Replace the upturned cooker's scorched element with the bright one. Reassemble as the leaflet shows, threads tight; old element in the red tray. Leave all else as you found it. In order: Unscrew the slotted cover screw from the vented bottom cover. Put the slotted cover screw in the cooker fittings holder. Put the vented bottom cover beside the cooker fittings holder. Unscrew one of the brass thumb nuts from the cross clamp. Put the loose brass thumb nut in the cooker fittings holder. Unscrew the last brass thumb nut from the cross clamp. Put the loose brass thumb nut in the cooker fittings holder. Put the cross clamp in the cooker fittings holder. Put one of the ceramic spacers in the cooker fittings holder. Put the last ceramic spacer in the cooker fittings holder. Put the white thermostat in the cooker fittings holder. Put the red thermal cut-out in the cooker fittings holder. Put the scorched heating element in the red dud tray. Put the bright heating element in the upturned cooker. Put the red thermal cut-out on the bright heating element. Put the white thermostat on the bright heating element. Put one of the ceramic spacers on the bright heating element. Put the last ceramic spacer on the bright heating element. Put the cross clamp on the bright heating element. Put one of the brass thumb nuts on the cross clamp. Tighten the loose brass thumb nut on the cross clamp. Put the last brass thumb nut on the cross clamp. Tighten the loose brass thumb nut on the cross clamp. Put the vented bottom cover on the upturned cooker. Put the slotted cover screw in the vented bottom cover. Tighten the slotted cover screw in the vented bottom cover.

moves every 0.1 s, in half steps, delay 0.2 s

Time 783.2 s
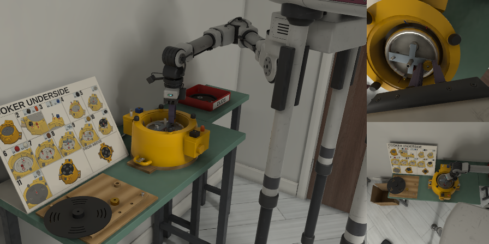C524 R494646575500600500534500594023e556575639

R500500500502624499500
R500500500502626499500
R500500500500628500500e499498498
R500500500500620500510
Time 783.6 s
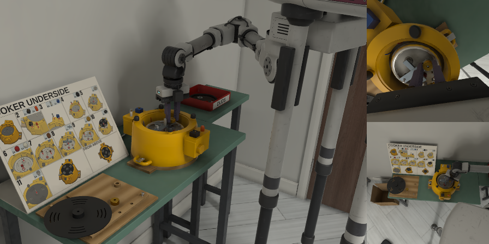C524 R494646574500600500589500545024e556574639

R500500500500576500507
R500500500500532500500
hold
hold
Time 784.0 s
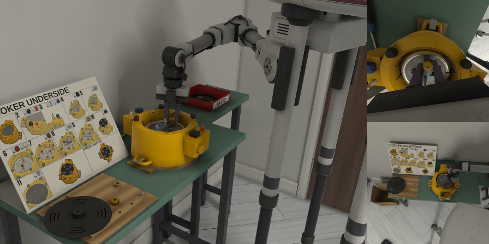C524 R494646574500600500598500479026e556573639

hold
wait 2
R499476498500498500500
R496452489500490500500
R483444457500462500500
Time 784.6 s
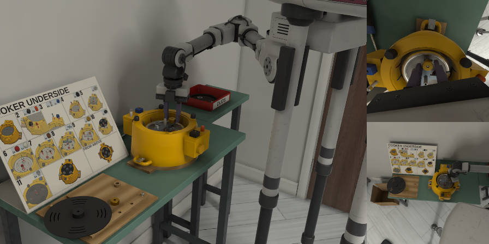C524 R494646574500600500598500478031e556573639

R469452424500432500500
R458474397502410499500
R453496384500398500500e379514439
R451510380500394500500e381524431
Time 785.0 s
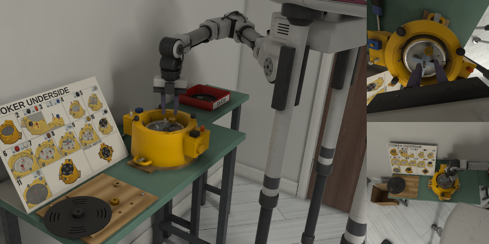C524 R489635564500600500599500512031e542568632

R451514380498394501500e389524420
R451514380498394501500e397524413
R451514380498394501500
R451516380498394501500
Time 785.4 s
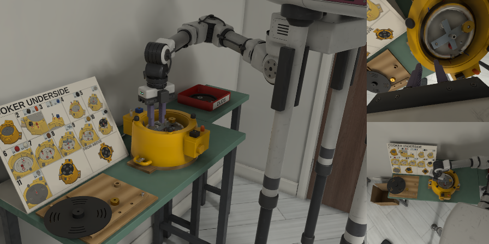C524 R479637539500600500563500578031e518573616

R450516381499394503500
R450516381499394503500
R450518381499394503500
R452532385498398501500
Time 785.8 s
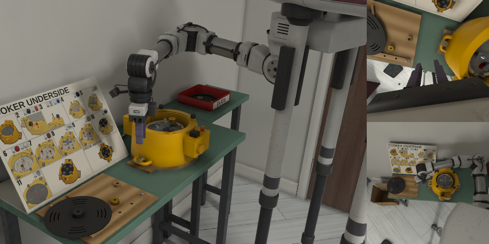C524 R470640517501600500500500600031e504576599

R455550395498406501500
R463574418498426501500
R471590440497446504500
R482584469497470504500
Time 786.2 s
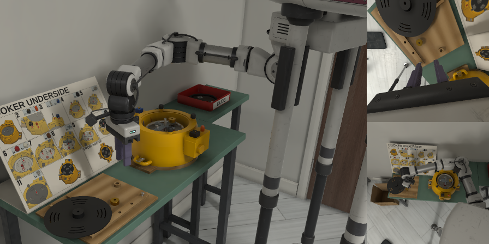C524 R461647493501600501433500574031e494581576

R491564489499488503500
R496534500
hold
hold
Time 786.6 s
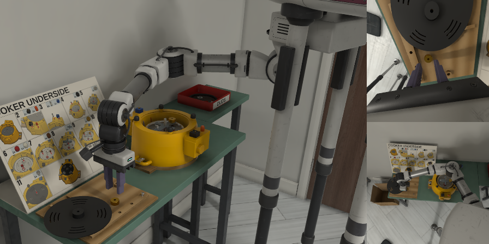C524 R457664484500600501416500554031e492591566

hold
hold
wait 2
R498516501
R498532501
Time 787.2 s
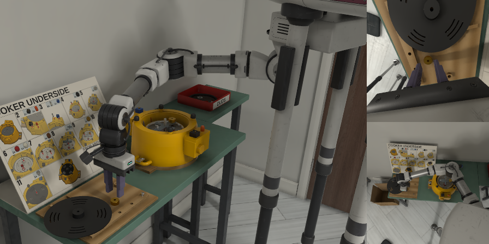C524 R457665484500600500416499554031e492591566

R498538501499500498500
R498532501
R500518500
hold
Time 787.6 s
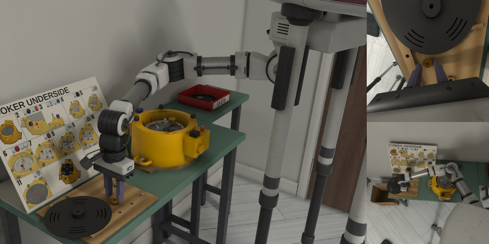C524 R457671485500600500416500554031e492594565

hold
R500500500500500500469
hold
hold
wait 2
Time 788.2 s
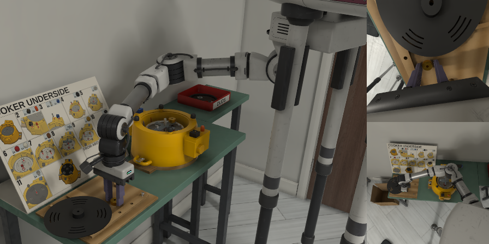C524 R457672485500600500416500554031e492594565

hold
hold
hold
R500476500
R501446502500498500500
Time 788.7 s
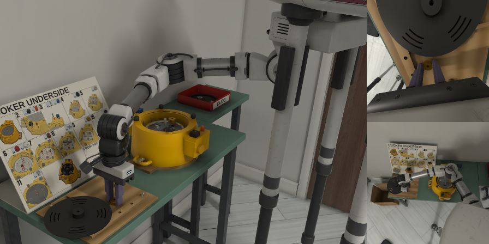C524 R457672485500600500416500554023e492595565

R506412510500490500500
R509394525500476500500
R518392549500450500500
R527404572502426499500
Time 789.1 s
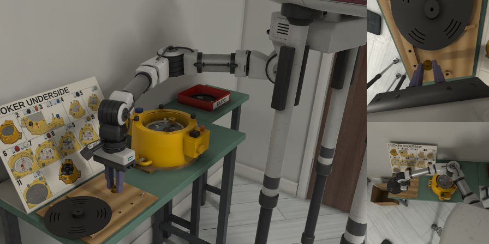C524 R457659486500600500413500550023e492589567

R534430593503406501500
R536456606502392499500
R540474613502386499500
R540480613502386499500e555504607
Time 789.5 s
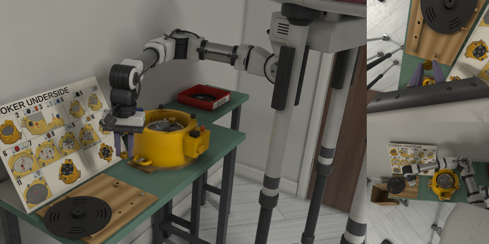C524 R464640505499600500401499485023e499577588

R540484613502386499500e562508603
R537484612501386497500
R538484614502386499500
R539484611500386500500
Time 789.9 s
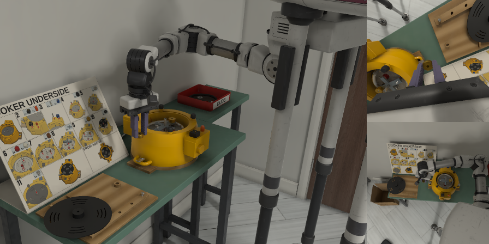C524 R471636525499600500436499423023e508578605

R539488607502390499500
R534492598502398499500
R526502575501422497500
R517508550499448498500
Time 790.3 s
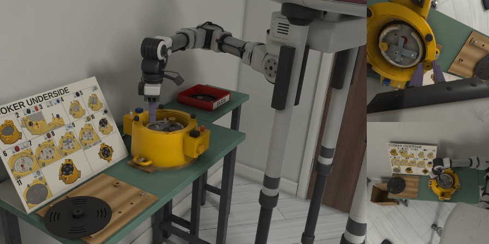C524 R480633550499600500519500402023e529579626

R506508524500474500500
R502504508
R500502500502498499500
R500500500
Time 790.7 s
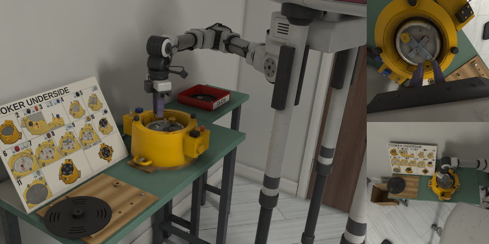C524 R482634557500600500542500409023e535581630

hold
hold
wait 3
R500518500500490500500
R500534500500482500500
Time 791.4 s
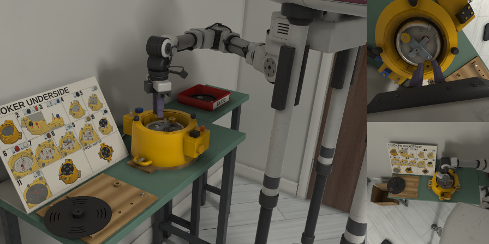C524 R482634557500600500543500410023e534580630

R500536500500482500500
R500528500498486501500
R500524500
R500520500
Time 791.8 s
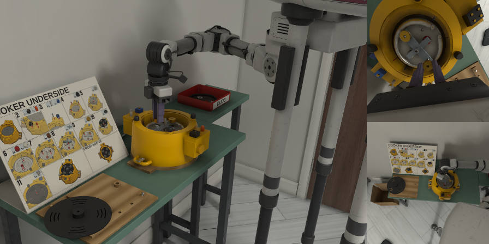C524 R482640557500600500552500415023e535584630

R500520500
R500518500
R500510500
hold
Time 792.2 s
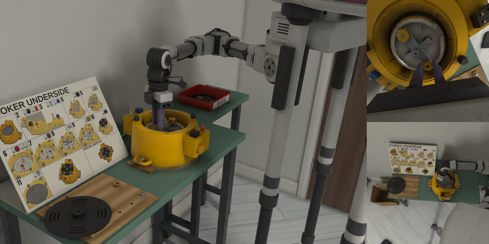C524 R482644557500600500554500416023e535586630

hold
R500504500500548500500
R500504500500598500500e499508498
R500504500500622500500
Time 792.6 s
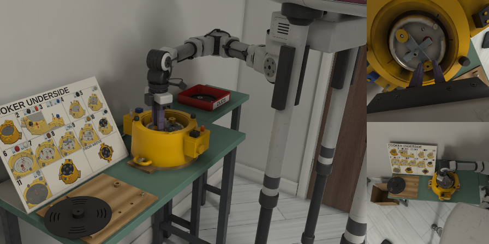C524 R482645557500600500551500414023e535586630

R500504500500624500500
R500504500500626500500e499510498
R500504500500626500500
R500504500500624500500
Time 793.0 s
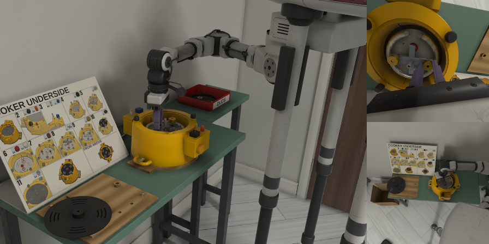C524 R482645557500600500458500409023e535587630

R500504500500624500500
R500504500500626500500e499512498
R500502500499626498500
R500502500499624498500
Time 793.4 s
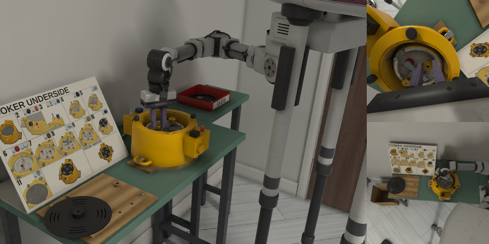C524 R482645557499600500403499476023e535588630

R500502500500624500500
R500502500500626500500e500506500
R500502500500626500500
R500502500499626498500e499512498
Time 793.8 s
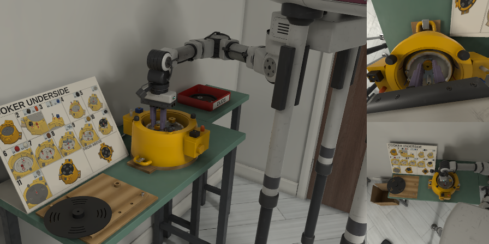C524 R483645557499600500420500560023e535589630

R500502500499624498500
R500502500500624500500e498514497
R500502500500624500500
R500502500500624500500
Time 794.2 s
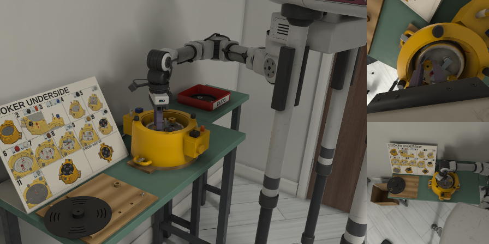C524 R483645557500600500486500599023e535590630

R500502500500624500500
R500502500500624500500e499510498
R500502500500624500500
R500502500500624500500e503518501
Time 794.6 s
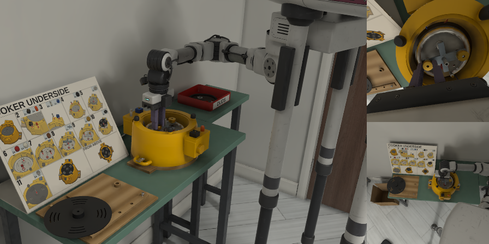C524 R483645557500600500576500565023e535592630

R500502500500616500510
R500502500500574500508
R500502500500528500500
hold
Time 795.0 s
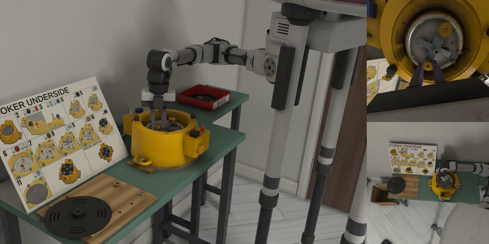C524 R483645557500600500600500498023e535595630

hold
hold
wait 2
R500500500500452500500
R500500500500402500500
